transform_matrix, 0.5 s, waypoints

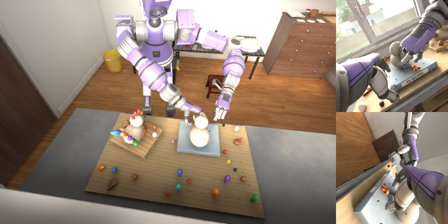R 651 185 50, 51 16 -85, -4 99 16, 17, tips 17 23 107, 17 66 108, 7 44 68, -10 42 61. L 628 279 65, 31 -32 -90, -87 29 -40, 26, tips 17 -18 106, 16 -75 108, 6 -43 74, -10 -40 66. Base. Camera 1204 -1 728, -69 5 -72, 7 100 0
right matrix: -0.861 -0.044 0.508 0.651 0.046 0.985 0.163 0.185 -0.507 0.164 -0.846 0.050; gripper: 0.017; thumb: 0.017 0.023 0.107; index: 0.017 0.066 0.108; middle: 0.007 0.044 0.068; ring: -0.010 0.042 0.061
left matrix: -0.388 -0.868 0.309 0.628 -0.903 0.291 -0.316 0.279 0.184 -0.401 -0.897 0.065; gripper: 0.026; thumb: 0.017 -0.018 0.106; index: 0.016 -0.075 0.108; middle: 0.006 -0.043 0.074; ring: -0.010 -0.040 0.066
base: 0.000 0.000 0.000

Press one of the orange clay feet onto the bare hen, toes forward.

right matrix: -0.861 -0.044 0.507 0.652 0.046 0.985 0.164 0.185 -0.506 0.165 -0.847 0.051; gripper: 0.007; thumb: 0.018 0.031 0.107; index: 0.018 0.061 0.108; middle: 0.007 0.044 0.074; ring: -0.010 0.040 0.066
left matrix: -0.388 -0.868 0.309 0.628 -0.903 0.291 -0.315 0.279 0.184 -0.401 -0.897 0.065; gripper: 0.027; thumb: 0.016 -0.018 0.107; index: 0.016 -0.076 0.108; ring: -0.010 -0.040 0.065
